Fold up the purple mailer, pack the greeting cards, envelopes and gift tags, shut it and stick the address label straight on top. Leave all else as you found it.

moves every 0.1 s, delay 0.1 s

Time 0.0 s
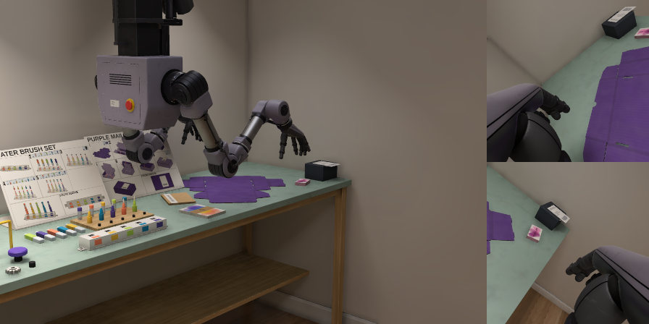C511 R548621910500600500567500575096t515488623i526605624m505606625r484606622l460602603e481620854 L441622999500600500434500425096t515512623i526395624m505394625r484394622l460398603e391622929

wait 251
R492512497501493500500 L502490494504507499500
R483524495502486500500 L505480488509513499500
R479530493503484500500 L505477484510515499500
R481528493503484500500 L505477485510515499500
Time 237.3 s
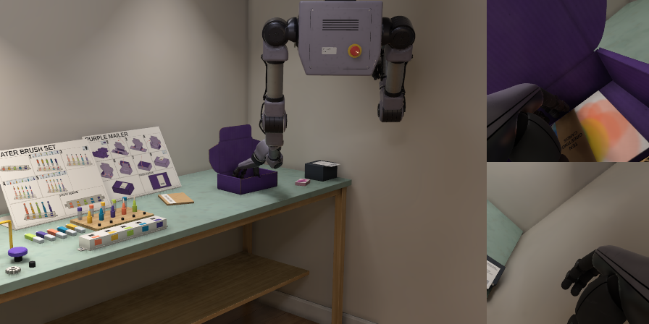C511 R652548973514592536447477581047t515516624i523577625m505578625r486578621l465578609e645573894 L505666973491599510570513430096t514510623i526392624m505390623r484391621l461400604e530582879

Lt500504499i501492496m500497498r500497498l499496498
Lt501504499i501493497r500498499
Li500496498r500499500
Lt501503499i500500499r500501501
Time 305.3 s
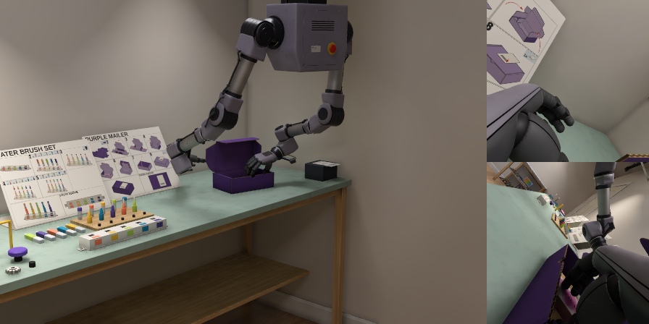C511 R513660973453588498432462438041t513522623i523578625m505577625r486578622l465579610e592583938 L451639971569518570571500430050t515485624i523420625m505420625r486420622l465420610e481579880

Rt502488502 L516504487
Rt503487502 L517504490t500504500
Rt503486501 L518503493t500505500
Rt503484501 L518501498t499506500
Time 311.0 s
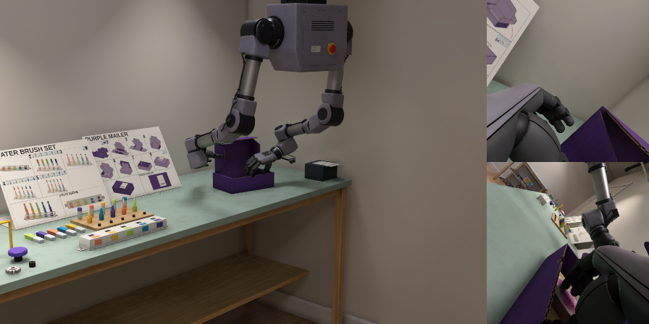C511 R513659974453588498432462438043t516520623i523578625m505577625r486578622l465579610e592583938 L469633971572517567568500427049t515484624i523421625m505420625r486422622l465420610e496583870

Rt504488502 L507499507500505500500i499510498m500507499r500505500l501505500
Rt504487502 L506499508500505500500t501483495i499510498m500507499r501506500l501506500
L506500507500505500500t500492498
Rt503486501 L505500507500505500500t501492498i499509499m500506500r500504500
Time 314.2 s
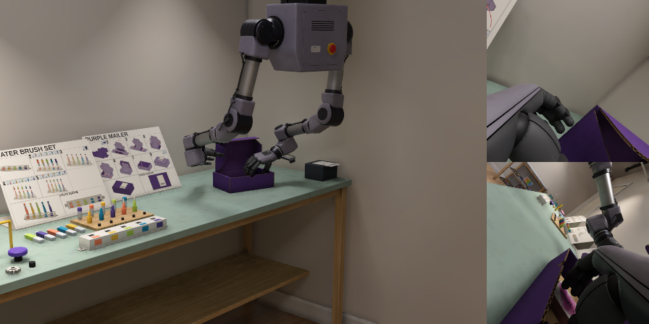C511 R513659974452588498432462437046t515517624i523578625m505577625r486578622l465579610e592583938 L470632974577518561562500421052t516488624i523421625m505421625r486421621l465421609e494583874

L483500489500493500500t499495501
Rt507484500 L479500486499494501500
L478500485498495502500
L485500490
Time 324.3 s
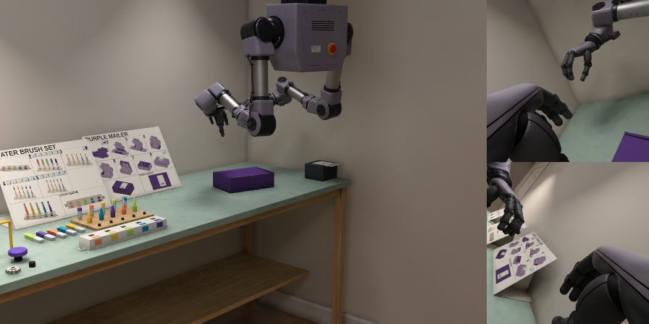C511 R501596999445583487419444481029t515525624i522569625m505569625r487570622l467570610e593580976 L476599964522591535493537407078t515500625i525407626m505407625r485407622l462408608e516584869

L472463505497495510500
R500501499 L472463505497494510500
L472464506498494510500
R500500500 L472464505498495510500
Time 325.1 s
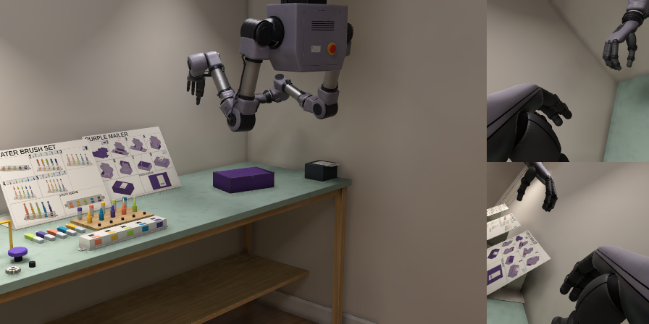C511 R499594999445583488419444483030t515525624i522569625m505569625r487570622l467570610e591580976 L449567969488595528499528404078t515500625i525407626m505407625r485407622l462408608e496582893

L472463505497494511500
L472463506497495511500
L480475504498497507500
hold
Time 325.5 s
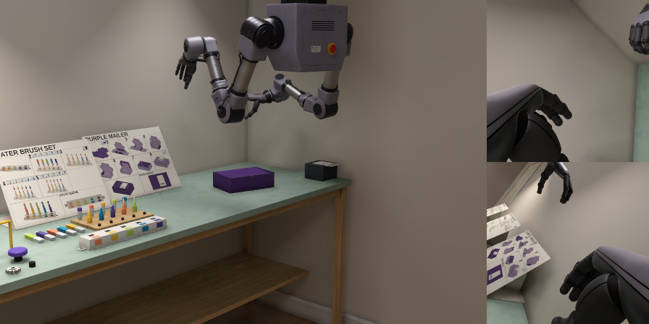C511 R499594999445583488419444483030t515525624i522569625m505569625r487570622l467570610e591580976 L436550971471593522503524403078t515500625i525407626m505407625r485407622l462408608e486575908

L499499500
hold
hold
hold
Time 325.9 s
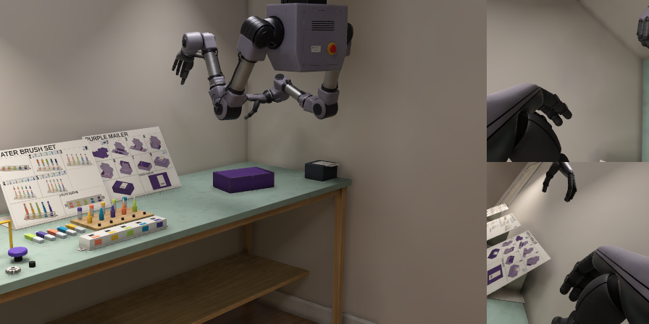C511 R499594999445583488419444483030t515525624i522569625m505569625r487570622l467570610e591580976 L434548971469593521503524403078t515500625i525407626m505407625r485407622l462408608e484574910

hold
L500500501
hold
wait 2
B499502496
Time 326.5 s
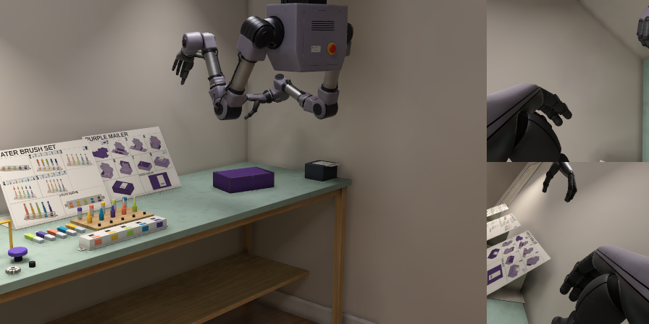C511 R499594999445583488419444483030t515525624i522569625m505569625r487570622l467570610e591580976 L434548971469593521503524403078t515500625i525407626m505407625r485407622l462408608e484574911

B498504487
B496507475
B494510463
B492513453
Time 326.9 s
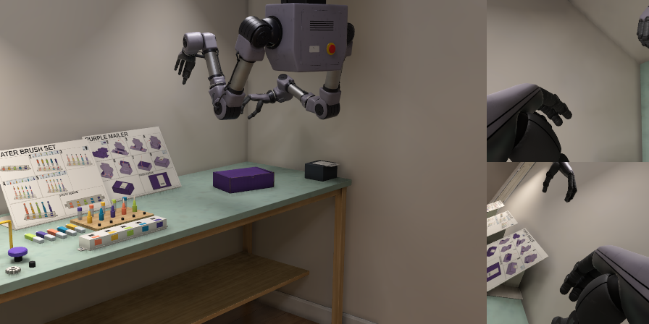C511 R505594999445583491418444487030t515525624i522569625m505569625r487570622l467570610e593580973 L437548976470593523498524403078t515500625i525407626m505407625r485407622l462408608e483574912

B491516444
B491518437
B490520429
B489521426
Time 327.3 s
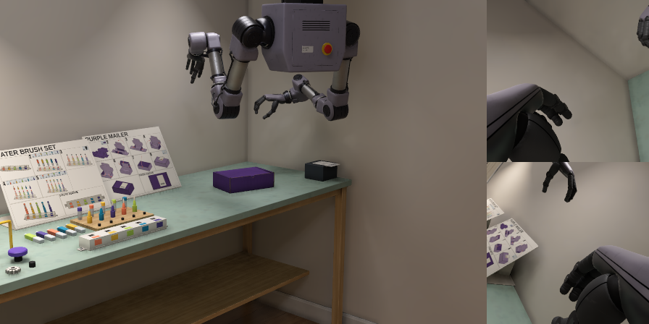C511 R524594999444583501417444502030t515525624i522569625m505569625r487570622l467570610e600580960 L447548990474593528481523405078t515500625i525407626m505407625r485407622l462408608e482574918

B489522424
B489522424
L499500500 B490522426
B490521429
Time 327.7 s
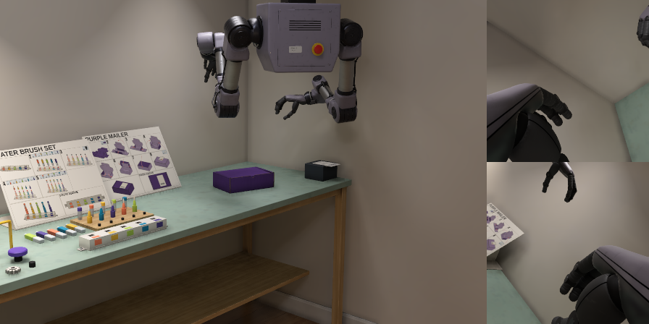C511 R549594999446583514420444521030t515525624i522569625m505569625r487570622l467570610e607580941 L465548999481593533460523412078t515500625i525407626m505407625r485407622l462408608e482574927

B490519433
B491516441
B493514451
B494511461
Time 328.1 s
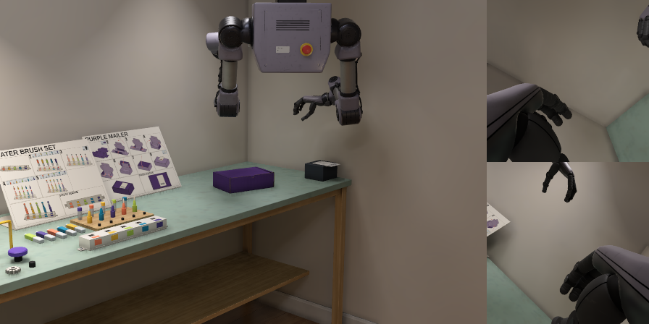C511 R568594999449583524426444536030t515525624i522569625m505569625r487570622l467570610e609580922 L482548999488593536443523421078t515500625i525407626m505407625r485407622l462408608e483574934

B496508471
B497505482
B499501492
B502499487
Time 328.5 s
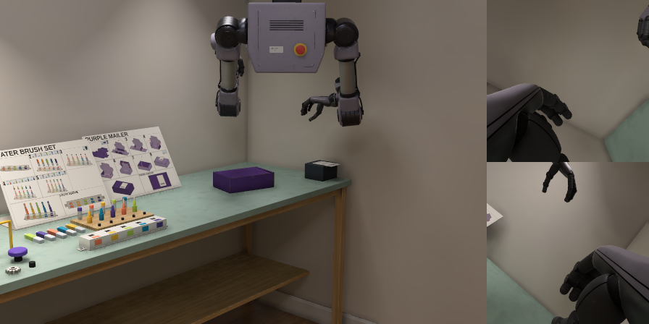C511 R575594999451583528429444542030t515525624i522569625m505569625r487570622l467570610e608580914 L489548999491593537437523426078t515500625i525407626m505407625r485407622l462408608e485574937

B505497471
B508495454
B509494444
L501500500 B509494443
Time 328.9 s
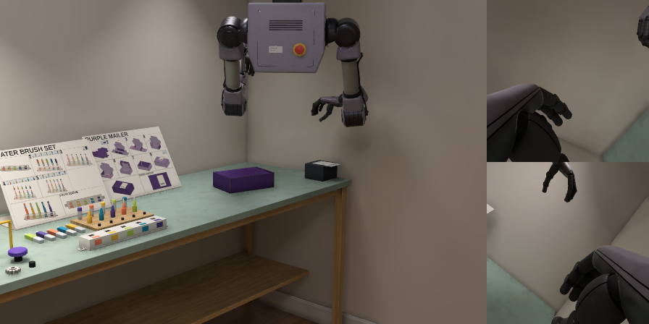C511 R591594999455583533433444549030t515525624i522569625m505569625r487570622l467570610e612580910 L505548999495593538430523433078t515500625i525407626m505407625r485407622l462408608e491574943

B508494449
B506496462
B503498479
hold
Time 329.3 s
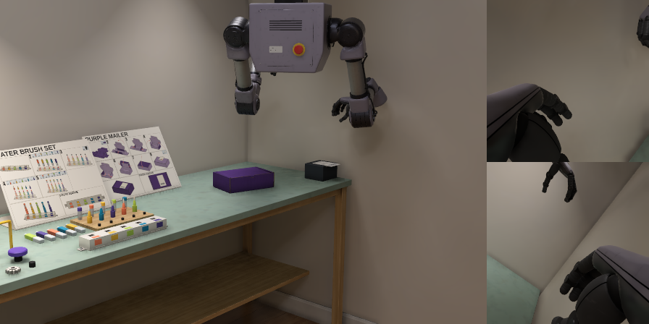C511 R611594999460583539441444558030t515525624i522569625m505569625r487570622l467570610e618580902 L528548999500593538421523443078t515500625i525407626m505407625r485407622l462408608e504574954

hold
hold
hold
hold
R500501500
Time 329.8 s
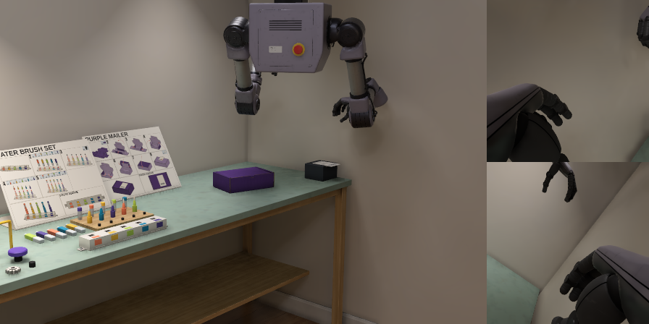C511 R611594999460583539441444558030t515525624i522569625m505569625r487570622l467570610e618580901 L527548999500593538421524444078t515500625i525407626m505407625r485407622l462408608e504574954

R500504500e500504500 L500504500e500504500
R500510500e500511500 L500511500e500511500
R500517500e500518500 L500517500e500517501
R500522500e500521500 L500522500e500521499
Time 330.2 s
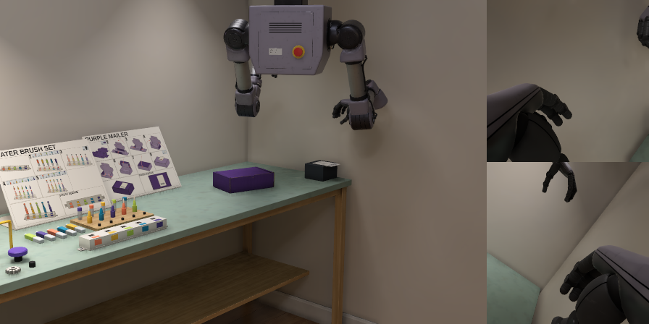C511 R611597999460583539441444558030t515525624i522569625m505569625r487570622l467570610e618582901 L528551999500593538421524444078t515500625i525407626m505407625r485407622l462408608e504576954

R500526500e500521499 L500526500e499523496
R500525500e500521499 L500525500e499523497
R500522500e500521500 L500522500e500521499
R500520500e500520500 L500520500e500520500
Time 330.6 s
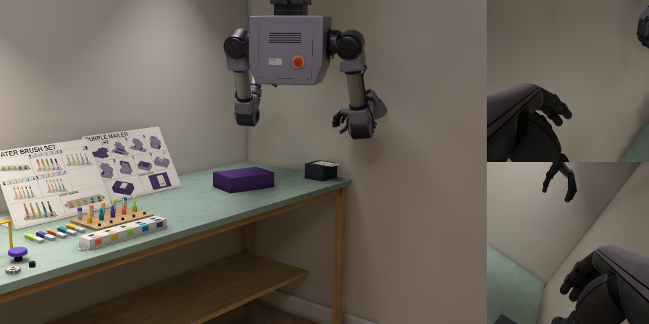C511 R611608999460583539441444558030t515525624i522569625m505569625r487570622l467570610e618591901 L528562999500593538421524444078t515500625i525407626m505407625r485407622l462408608e504586953

R500521500e500521500 L500521500e500521500
R500520500e500521500 L500520500e500520501
R500520500e500521500 L500520500e500520500
R500520500e500520500 L500520500e500520500
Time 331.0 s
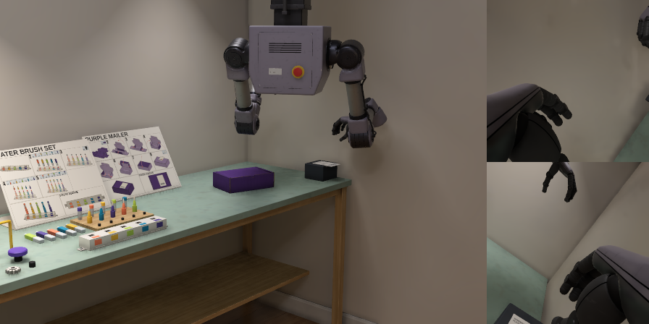C511 R611617999460583539441444558030t515525624i522569625m505569625r487570622l467570610e618601901 L528571999501593538421524444078t515500625i525407626m505407625r485407622l462408608e504595953

R500520500e500521500 L500520500e501520501
R500520500e500521500 L500520500e501520501
R500519500e500521500 L500518500e501520502
R500514500e501520500 L500513500e501517505
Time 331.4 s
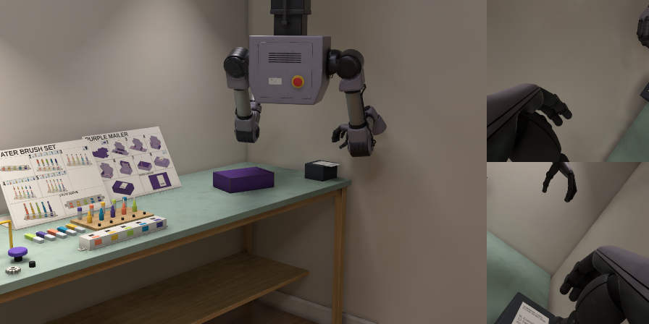C511 R611626999460583539441444558030t515525624i522569625m505569625r487570622l467570610e618610901 L528580999500593538421523444078t515500625i525407626m505407625r485407622l462408608e504604953

R500506500e501511501 L500506500e501509504
hold
hold
hold
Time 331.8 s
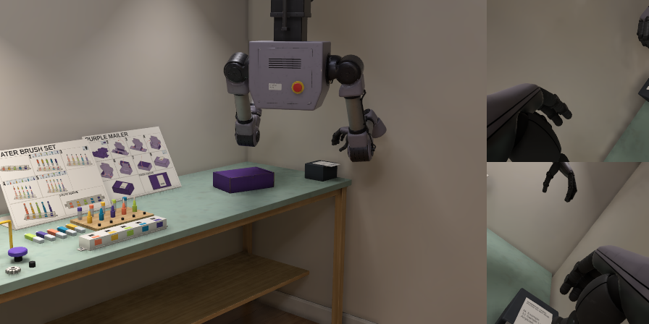C511 R611628999460583539441444558030t515525624i522569625m505569625r487570622l467570610e618615901 L528582999501592538421524444078t515500625i525407626m505407625r485407622l462408608e505608954

hold
R502514499505499506500
R505528497511498511500
R507534495512499513500
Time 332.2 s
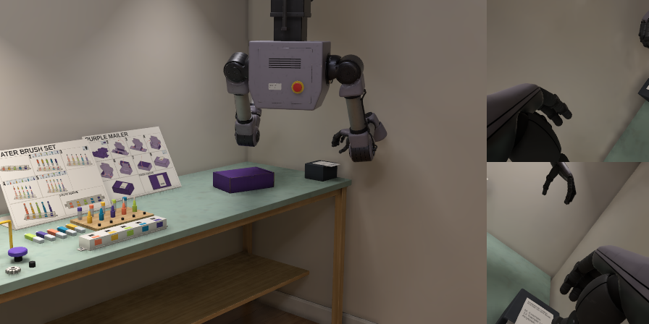C511 R611633999455578543444437554030t515525624i522569625m505569625r487570622l467570610e620615900 L527582999501593538421524444078t515500625i525407626m505407625r485407622l462408608e504608954

R506532497512499513500
R506532498512499513500
R506531499512499513500
R498521503508499508500
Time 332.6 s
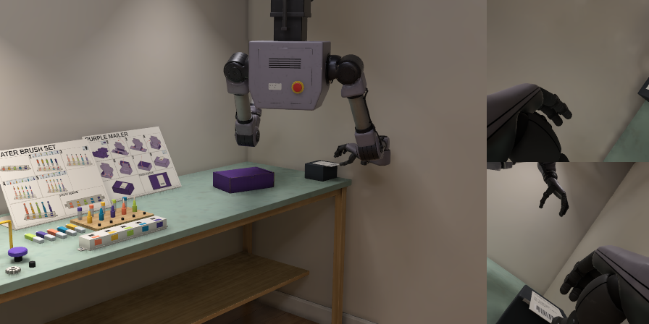C511 R614646999440558555457419540030t515525624i522569625m505569625r487570622l467570610e627613900 L528582999500593538421524444078t515500625i525407626m505407625r485407622l462408608e504608954

R490510510
R485507512
R487505511
R493503507
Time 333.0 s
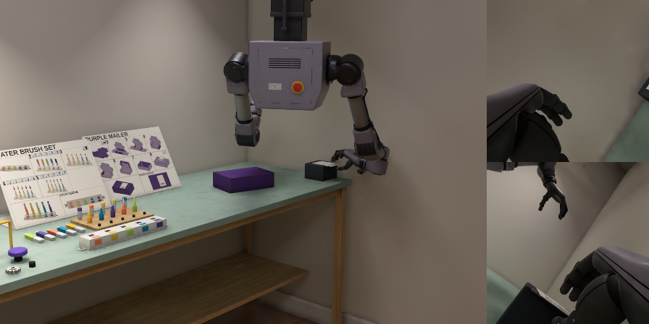C511 R609651999437553557461415535030t515525624i522569625m505569625r487570622l467570610e626610908 L528582999500592538421524444078t515500625i525407626m505407625r485407622l462408608e505608954

hold
hold
Rt500501500i500498500m500499500r500498500l500498500
Rt500504500i500495500m500496500r500495500l501495500
Rt500504500m500496500
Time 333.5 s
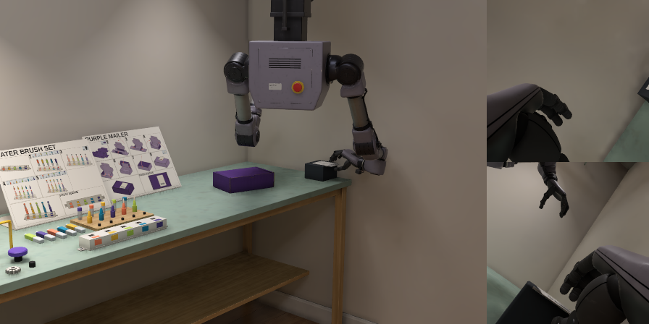C511 R608651999437553557461415535029t515525624i522569625m505568625r487569622l467570610e625610910 L528583999501593538421524444078t515500625i525407626m505407625r485407622l462408608e504608954

Rt500504500i500495500m500496500r500495500l501494500
Rt500504500i500495500m500496500r500495500l501494500
Ri500495500m500496500r500495500l501494500
Rt500503500i500495500m500495500r500495500l501494500
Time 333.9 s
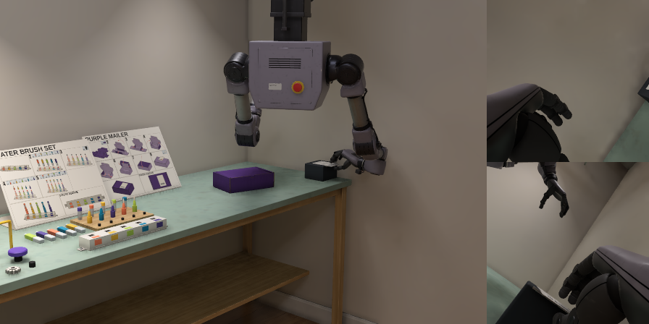C511 R608651999437553557461415536019t515530624i522562625m505563625r488563622l469563610e625610910 L528583999501593538421524444078t515500625i525407626m505407625r485407622l462408608e504608954

Rt500504500i500495500m500495500r500495500l501494500
Ri500495500m500495500r500495500l501493500
Rt500504500i499494500m500495500r500495500
Rt500504500i499494500m500495500r500495500
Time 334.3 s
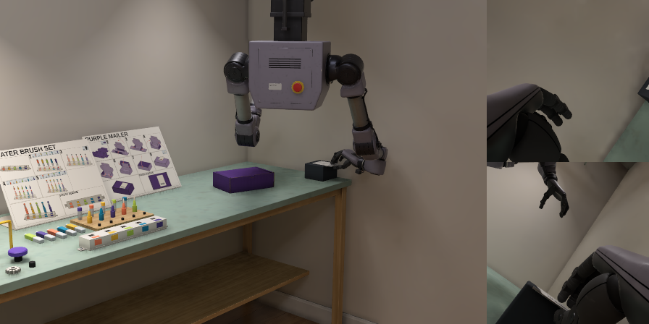C511 R608651999437553557461415536008t515534624i521556626m505557625r488556622l470555610e625610910 L528583999501593538421524444078t515500625i525407626m505407625r485407622l462408608e504608954

Rt500504500m500495500r500496500
Rt500501500i500497499m500500499r500496500l500498499
Rt500506498i500495498m500500499r500496500l501497500
Rt501512496i499493497m500499499
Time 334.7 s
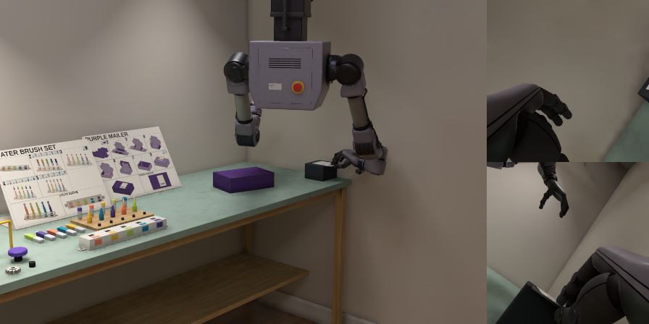C511 R608651999437553557461415535003t515535625i521553626m505553625r489551622l471552609e625610910 L528583999501593538421524444078t515500625i525407626m505407625r485407622l462408608e504608954

Rt501513495i499492497m500498499r500497499
Rt501512496i499491497m500497499r500496498
Rm500497499l500499499
Ri499491496
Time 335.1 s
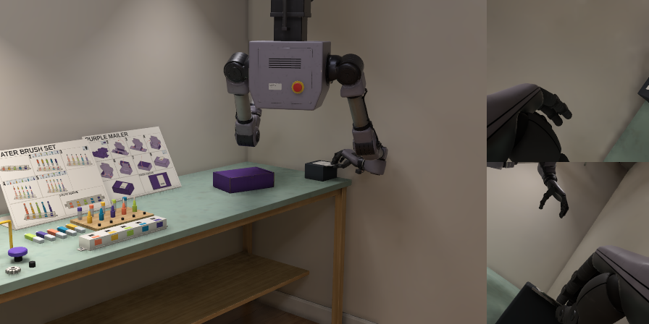C511 R608651999437553557461415535000t515538624i521552626m505553624r489550622l471549610e625610910 L528583999501593538421524444078t515500625i525407626m505407625r485407622l462408608e504608954

hold
hold
R501496499
R502489498
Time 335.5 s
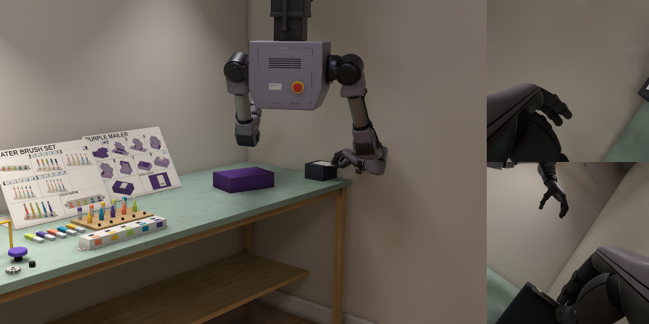C511 R608651999437553557461415535000t515538624i521552625m505552625r489550622l472548609e625610910 L528583999501593538421524444078t515500625i525407626m505407625r485407622l462408608e504608954

R505479496
R507469493
R507468493
R506471494
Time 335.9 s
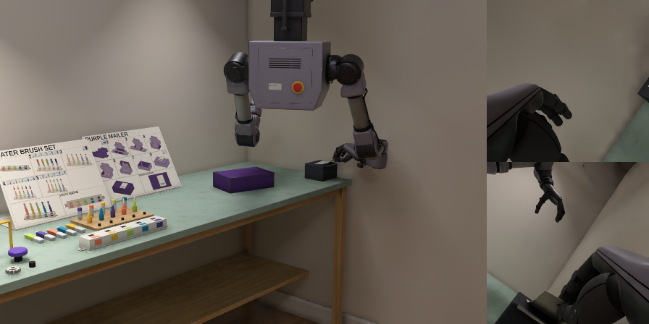C511 R610642999438553557460415536000t515540623i521550625m505552625r489547621l472548609e626612904 L528583999501593538421524444078t515500625i525407626m505407625r485407622l462408608e504608954

R507472495
R506475495
R503485497
R500495499t502509497i499494498m500497498r500501500
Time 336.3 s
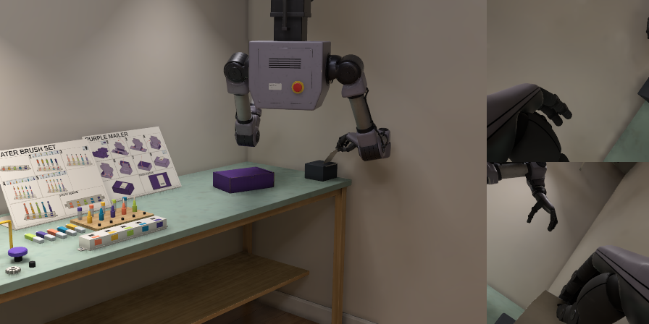C511 R613630999438554557460416536000t515540623i521550625m505552625r489546621l472548609e629613898 L528583999501593538421524444078t515500625i525407626m505407625r485407622l462408608e504608954

hold
R500500500
R498500499500501501500 L502502500500501500500t500499500i500501500m500502500l500501501
R483499496500503500500 L508511497499507497500t500496500i500504500m500505500r500504500l501505502
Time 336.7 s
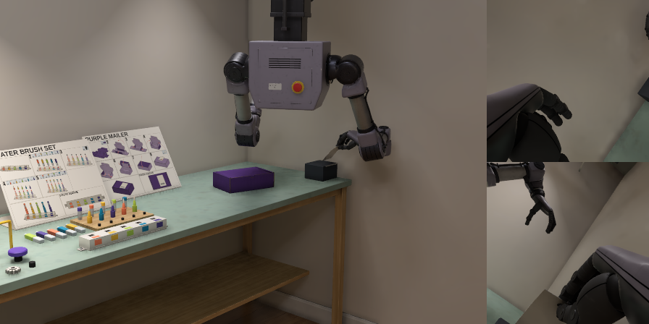C511 R613628999437553557460415536000t515540623i521550625m505552624r489547621l472548609e629613897 L528583999501593538421524444078t515500625i525407626m505407625r485407622l462408608e504608954

R467498493500506500500 L516522494497513493500t500492500i499508500m500508500r501507500l502507501
R458498491500507500500 L518526492496516492500t500490500i499510500m500510500r501510500l502509501
R459497492500507500500 L520527493496516492500t500489500i499511500m500511500r501511500l502509500
R461496493500507500500 L521526494497516492500t500490500i499510500m500511500r501511500l502509500
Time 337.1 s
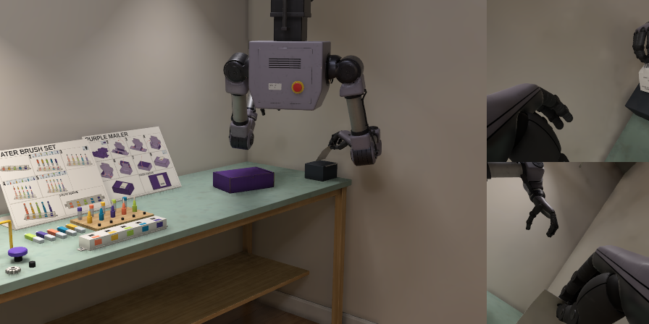C511 R601628999442553561463415539000t515540623i521550625m505552624r489547621l472548609e617617890 L534590999513593533415528456063t515493625i524415626m505415625r486414622l464416610e497611950

R464496492500507500500 L520527494497517491500t500490500i499510500m500511500r501511500l502510500
R477497495 L519527493497517491500t500491500i499511500m500511500r501510499l502510500
R493499499 L520527494496516491500t500490500i499511500m500505500r501506499l502509500
L523526495496516491500t500491500i499506500m500505500r501506500l501504500
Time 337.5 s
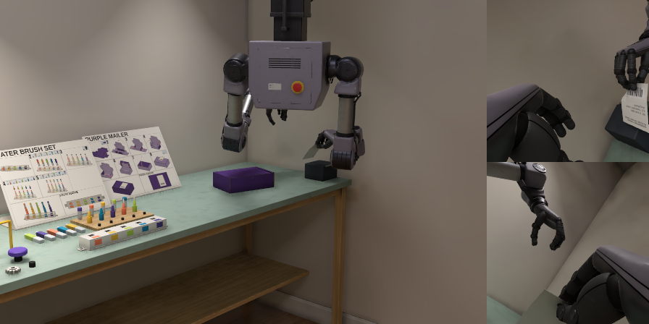C511 R586626999447553566467415542000t515540623i521550625m505552624r489547621l472548609e598619884 L543602999531592523410536477037t515480625i523428626m505429626r487428622l467429610e489613946

R501500500 L521526494497516492500t500496500i500504500m500504500l501503500
L520527494497517492500m500501500r500504500l500501500
L520527494497516492500t500494498i500504499m500502499
L521526495496516492500t500498500i500500499m500501500
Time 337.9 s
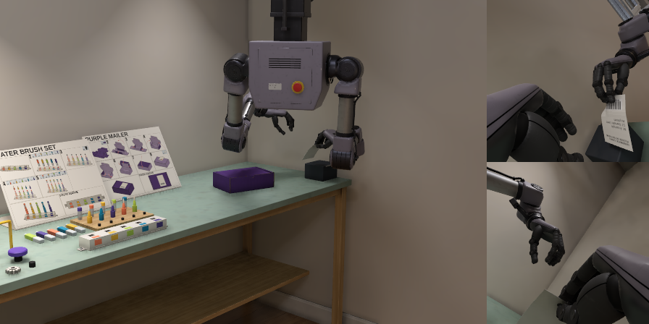C511 R587626999447553566467415542000t515540623i521550625m505552624r489547621l472548609e598619884 L553614999546588509412547497024t515473625i522435626m505434626r488434622l468434610e490612947

L521527494496516492500t500499500i500499500
L521527495497516492500
L521527495497516492500
L521526495497516493500
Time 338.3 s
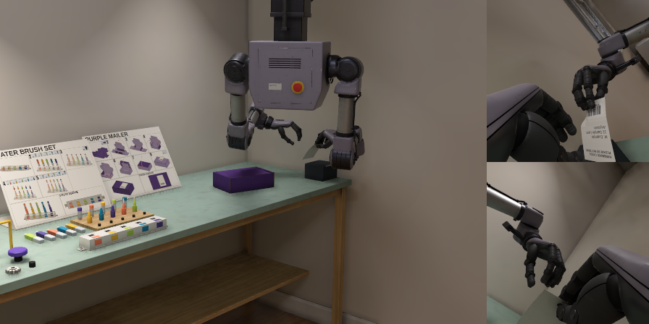C511 R587626999447553566467415542000t515540623i521550625m505552624r489547621l472548609e598619884 L563625999557582491419557515021t515471624i522435625m505435626r488435622l468434610e496610951

L519524495497515493500
L512515497498509496500
L504504499
hold
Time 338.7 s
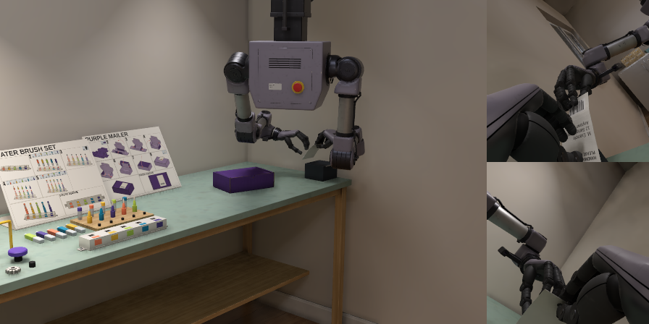C511 R587626999447553566467415542000t515540623i521550625m505552624r489547621l472548609e598619884 L571635999561575476430566528021t515471624i522435625m505435626r488435622l468434610e505605960

hold
L500500500500500500500
hold
B499502500
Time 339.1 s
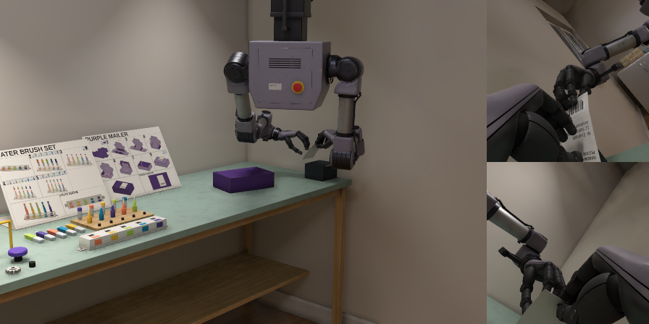C511 R587626999447553566467415542000t515540623i521550625m505552624r489547621l472548609e598619884 L571635999561576476430566528021t515471624i522435625m505435626r488435622l468434610e505605960

B495508499
B490516497
B485524495
B480532494
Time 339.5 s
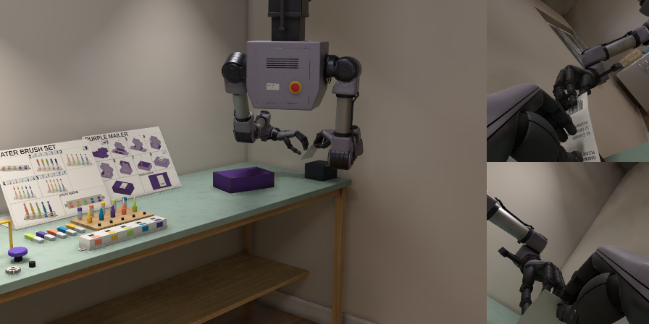C511 R584626999448553566467415542000t515540623i521550625m505552624r489547621l472548609e594619883 L568635999561575476430566528021t515471624i522435625m505435626r488435622l468434610e501605959

B476539492
B473545491
B470550490
B467553489
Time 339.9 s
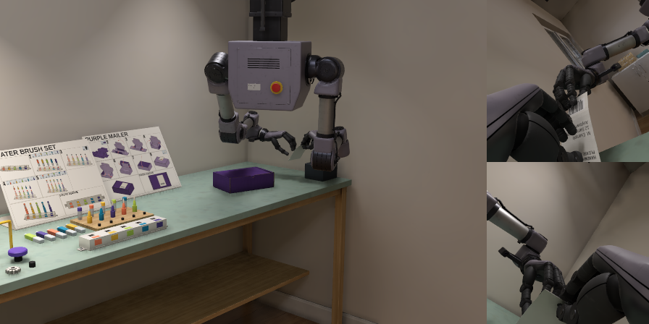C511 R567626995449553568468415543000t515540623i521550625m505552624r489547621l472548609e575619878 L552635999560576474431566530021t515471624i522435625m505435626r488435622l468434610e484605955

B465556489
B465557489
B466557489
B466556489
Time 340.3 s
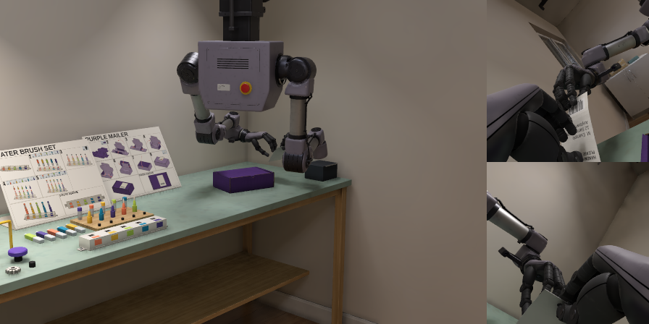C511 R543626987451553569470415544000t515540623i521550625m505552624r489547621l472548609e547619870 L528635999559576472432565532021t515471624i522435625m505435626r488435622l468434610e458605950

B467553489
B469550490
B473544491
B476540492
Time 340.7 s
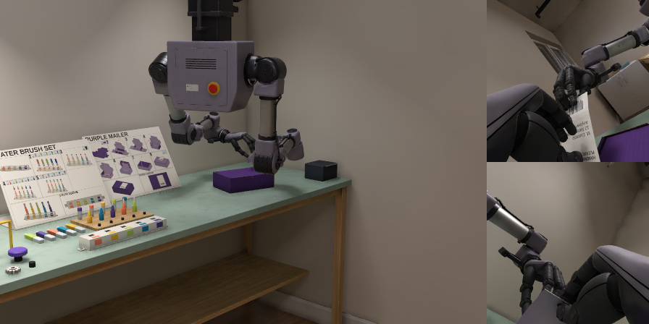C511 R519626980454553571471415545000t515540623i521550625m505552624r489547621l472548609e519619863 L504635995558576470433565534021t515471624i522435625m505435626r488435622l468434610e433605947

B480533493
B484526495
B490517497
B495509498
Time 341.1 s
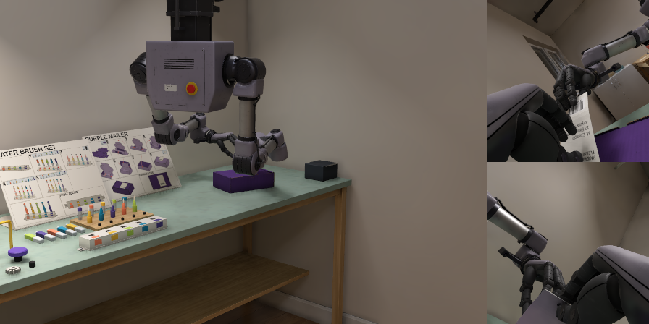C511 R504626977455553572472415545000t515540623i521550625m505552624r489547621l472548609e502619859 L489635992558576469433565536021t515471624i522435625m505435626r488435622l468434610e418605945

hold
hold
hold
hold
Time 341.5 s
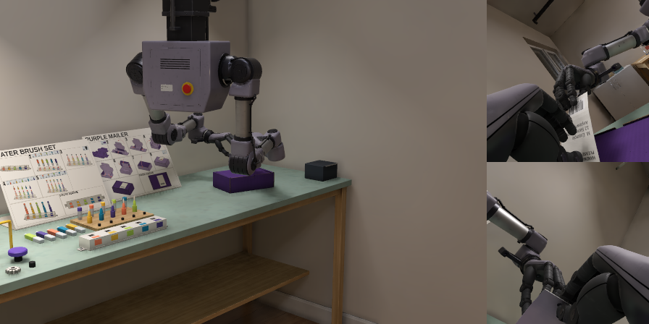C511 R502626977456553572472415545000t515540623i521550625m505552624r489547621l472548609e499619859 L488635991558575469434566536021t515471624i522435625m505435626r488435622l468434610e415605945

R498512495
R497523490 L502501499
R499524488 L509506493
R504519489 L516511488
